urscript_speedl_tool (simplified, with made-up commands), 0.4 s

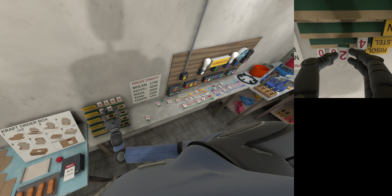R -304 670 454, -41 -2 91, -91 -8 -41, 28, tips 0 -26 176, 15 25 177, -15 25 177. Base. Head -21 49. Camera 885, 0 75 66, 100 0 0

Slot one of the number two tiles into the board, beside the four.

speedl(in_tool([0.012, 0.016, 0.046, 0.05, -0.05, -0.05]), a=5)
rq_move(233)
set_thumb([0.000, 0.000, 0.000])
set_index([0.000, 0.000, 0.000])
set_middle([0.000, 0.000, 0.000])
set_base([0.000, 0.000, 0.000])
set_head([0.00, 0.00])
